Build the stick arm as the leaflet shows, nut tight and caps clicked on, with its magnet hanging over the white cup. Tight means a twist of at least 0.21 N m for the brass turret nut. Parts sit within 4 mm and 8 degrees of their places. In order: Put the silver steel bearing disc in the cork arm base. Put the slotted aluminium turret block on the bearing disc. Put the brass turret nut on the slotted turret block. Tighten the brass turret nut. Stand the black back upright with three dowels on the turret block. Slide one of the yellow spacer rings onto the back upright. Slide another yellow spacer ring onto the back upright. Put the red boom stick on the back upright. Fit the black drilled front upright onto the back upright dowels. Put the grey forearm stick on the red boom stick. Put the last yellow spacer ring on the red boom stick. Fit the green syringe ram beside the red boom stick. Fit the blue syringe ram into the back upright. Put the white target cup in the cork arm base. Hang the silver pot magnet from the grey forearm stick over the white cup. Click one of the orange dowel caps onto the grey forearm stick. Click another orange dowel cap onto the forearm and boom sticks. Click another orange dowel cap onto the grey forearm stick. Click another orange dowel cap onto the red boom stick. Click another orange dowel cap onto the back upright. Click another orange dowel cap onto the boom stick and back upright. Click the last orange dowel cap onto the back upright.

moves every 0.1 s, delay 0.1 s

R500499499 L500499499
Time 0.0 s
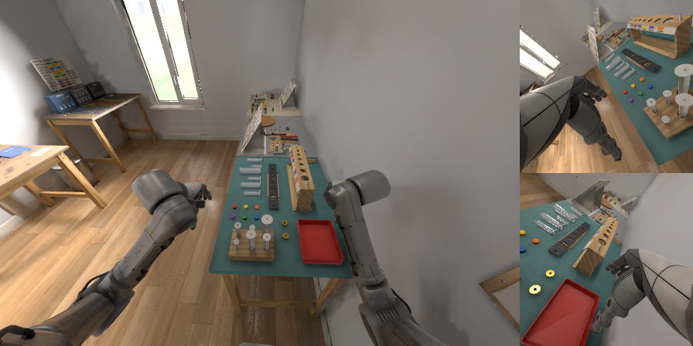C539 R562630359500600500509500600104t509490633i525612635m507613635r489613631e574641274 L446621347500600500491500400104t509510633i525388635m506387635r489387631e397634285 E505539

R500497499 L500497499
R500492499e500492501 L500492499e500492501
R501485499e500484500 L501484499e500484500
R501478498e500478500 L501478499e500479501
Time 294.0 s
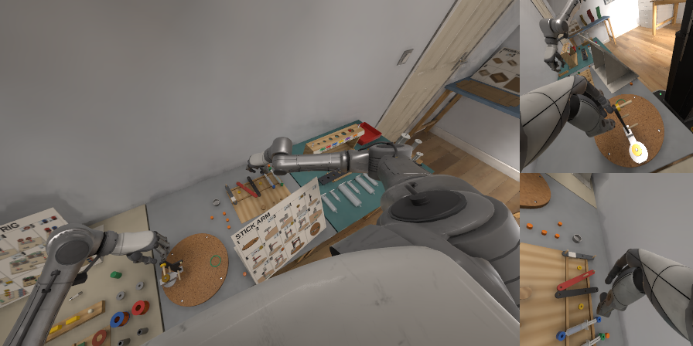C552 R495676388507598518402503520009t517532622i518569623m507547580r489543572e591599336 L410662285510598481412500453011t516463634i524436635m507436635r489435631e379627200 E476552

R507547520491509505500
R505548517491509505500
R504546512492507504500
R502539505495504502500
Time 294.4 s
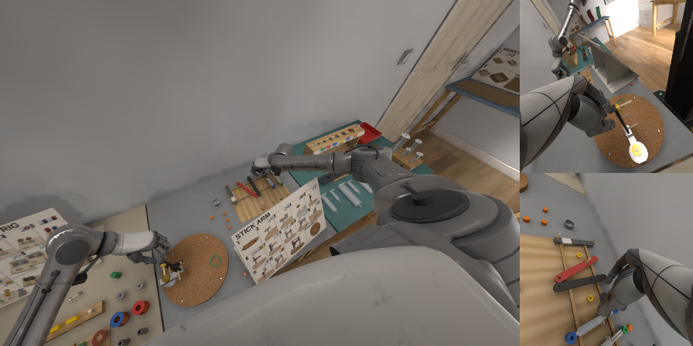C552 R497697397501600503406500533009t517533622i518569623m507547580r489543572e581603338 L410662285510598481412500453011t516463634i524436635m507436635r489435631e379627200 E476552

R500527500
R500513498
hold
hold
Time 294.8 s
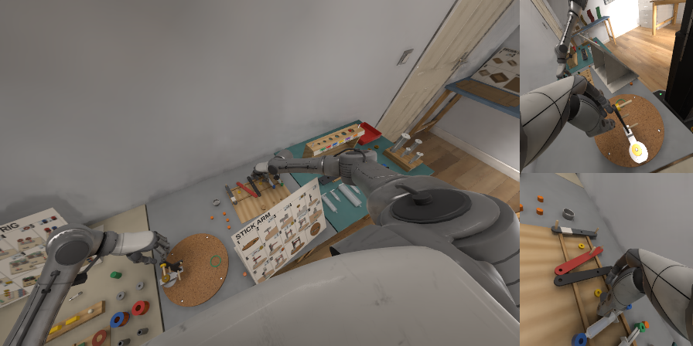C552 R498707397500600500406500535009t517533622i518569623m507547580r489543572e573608339 L410662285510598481412500453011t516463634i524436635m507436635r489435631e379627200 E476552

hold
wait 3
R500499498
hold
hold
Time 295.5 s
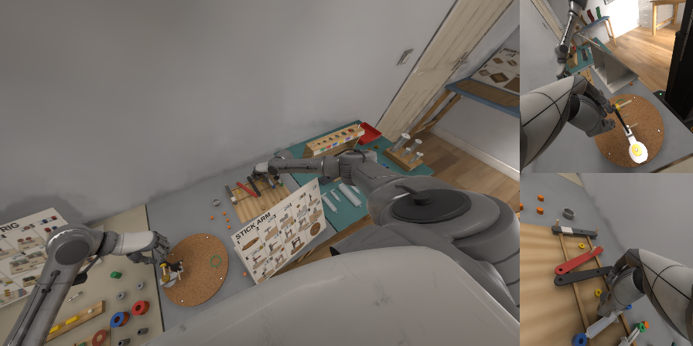C552 R498707397500600500406500535009t517533622i518569623m507547580r489543572e573608338 L410662285510598481412500453011t516463634i524436635m507436635r489435631e379627200 E476552

hold
R500506499500501500500
R500512499500502500500
R500513498500502500500
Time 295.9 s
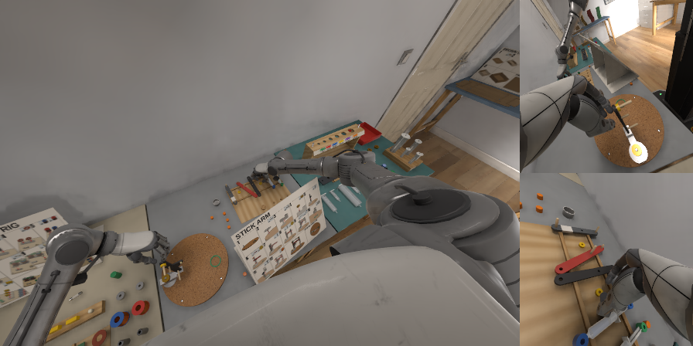C552 R497709397500600500407500536009t517533622i518569623m507547580r489543572e573608338 L410662285510598481412500453011t516463634i524436635m507436635r489435631e379627200 E476552

R501509499
R500507499
R500506499
hold
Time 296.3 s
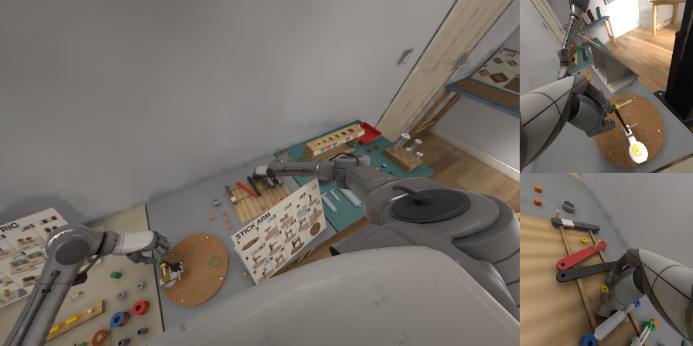C552 R497714397500600500407500537009t517533622i518569623m507547580r489543572e569611337 L410662285510598481412500453011t516463634i524436635m507436635r489435631e379627200 E476552

hold
Ri499501501
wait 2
Rt500502501i500498501
Rt500504501i500496501
Rt501504500
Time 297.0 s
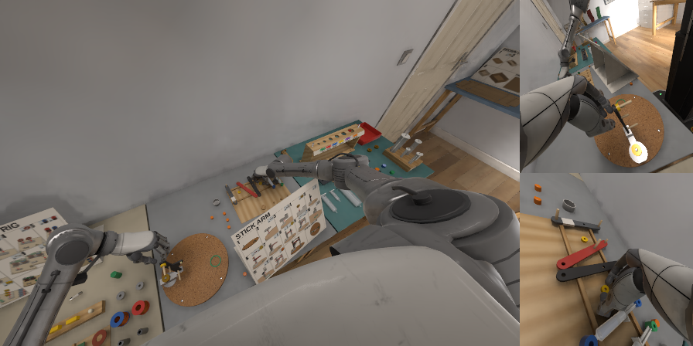C552 R497714397500600500407500537008t517533622i518568623m507547580r489543572e569611337 L410662285510598481412500453011t516463634i524436635m507436635r489435631e379627200 E476552

Rt501506500i501495500
Rt501506500i501495500
Rt500501500i500499500
Rt500502498i500497498m500500499r500500499
Rt500504497i500495497m500500497r500500497
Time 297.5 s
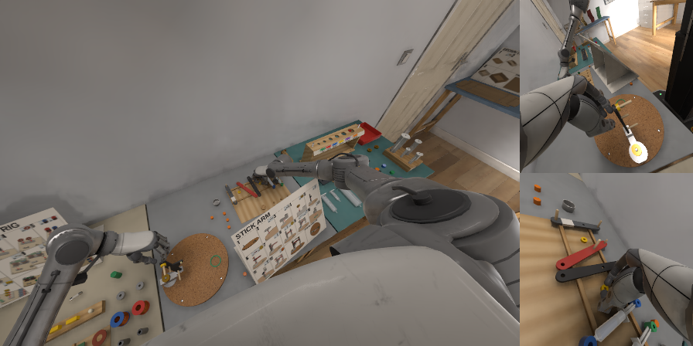C552 R497713397500600500407500537002t517538623i519565624m507547580r489543572e569611337 L410662285510598481412500453011t516463634i524436635m507436635r489435631e379627200 E476552

Ri501495498m500500496
Rr500500497
Rt500505499m500500497r500500497
Rt500505499m500500497r500500497
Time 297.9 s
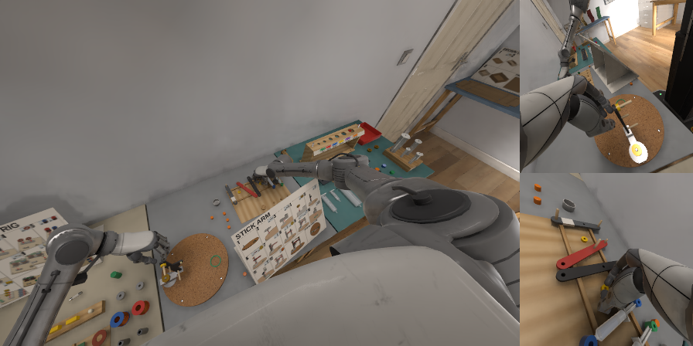C552 R497714397500600500407500537002t518538622i519564623m507547576r489543568e569611337 L410662285510598481412500453011t516463634i524436635m507436635r489435631e379627200 E476552

Rt500505499m500500497r500500497
Rm500500497r500501497
hold
R501498499m500501498r500501498
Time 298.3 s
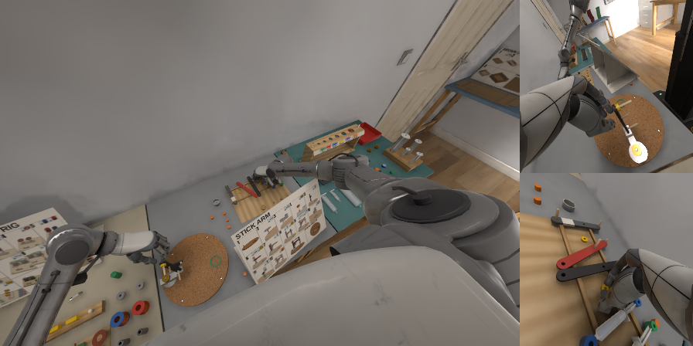C552 R497714397500600500407500537002t518538622i519564623m507547572r489544564e569611337 L410662285510598481412500453011t516463634i524436635m507436635r489435631e379627200 E476552

R501495499m500501498r500501498
R500490499t500504499e503494503
R500486499e506492504
R500487499t500503499
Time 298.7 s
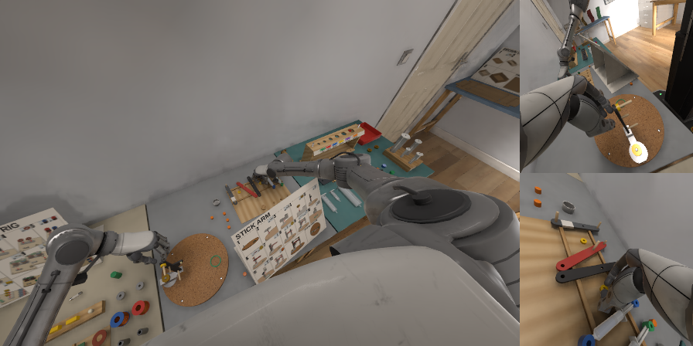C552 R497711397500600500407500537001t518539622i519564623m507548570r489545562e570611337 L410662285510598481412500453011t516463634i524436635m507436635r489435631e379628200 E476552

R501493498i500497499
Rr500500501
Rm500500501
hold
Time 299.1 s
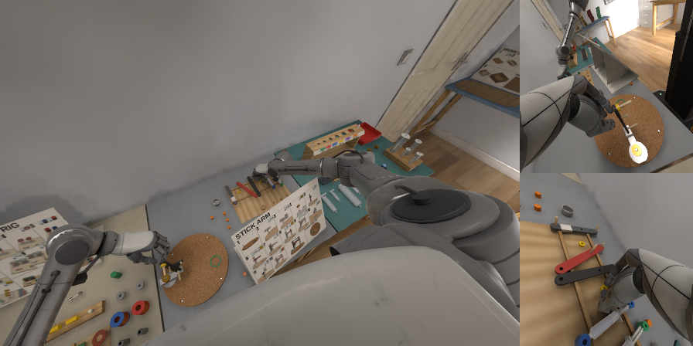C552 R498709397500600500407500537001t518539622i519564623m507548570r489545562e572609338 L410662285510598481412500453011t516463634i524436635m507436635r489435631e379627200 E476552

R502496494500495500500
R508492485500486500500r500500501
R513491476500477500500m500500501
R517493469500470500500
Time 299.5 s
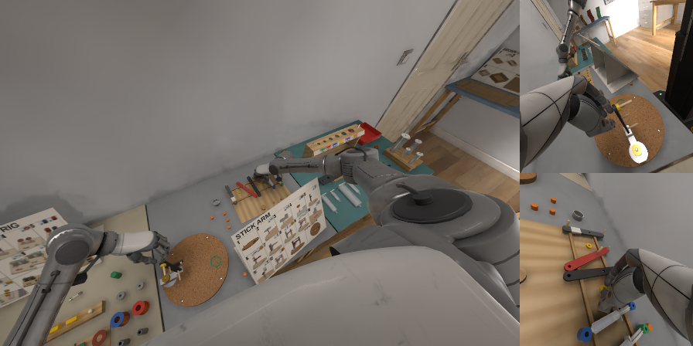C552 R500707393500600500403500524001t518539622i519564623m507548571r489545563e574606339 L410662285510598481412500453011t516463634i524436635m507436635r489435631e379627200 E476552

R518495465499465500500
R519498462498462500500m500500501r500500501
R519501462498461500500
R519503463499462500500
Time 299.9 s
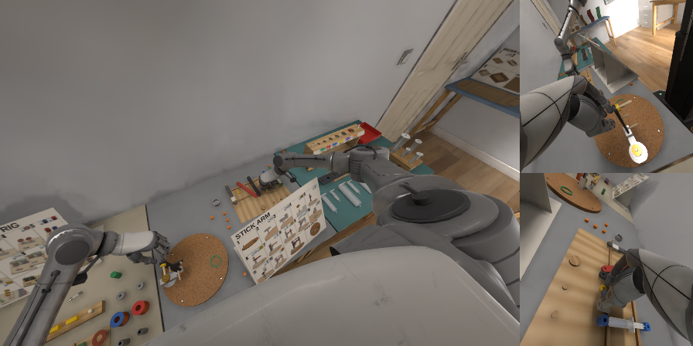C552 R507706379500600501404500473001t518539622i519564623m507548572r489545564e580604339 L410662285510598481412500453011t516463634i524436635m507436635r489435631e379627200 E476552

R517505467499467500500
R515505472498472500500e493501502
R511505480498480499500
R505506490
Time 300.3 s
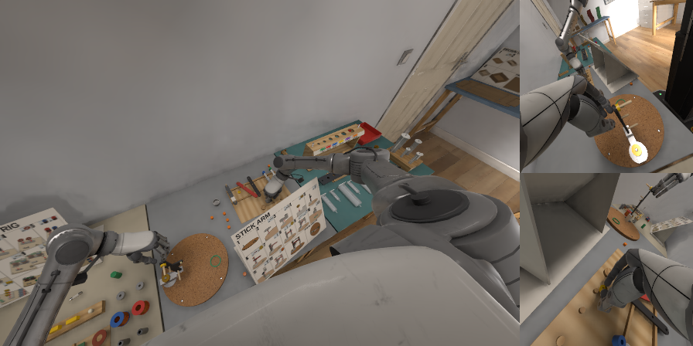C552 R514708366499600500425500434001t518539622i519564623m507548572r489545565e580605338 L410662285510598481412500453011t516463634i524436635m507436635r489435631e379627200 E476552

R501507496
R500505498
R500503499
hold
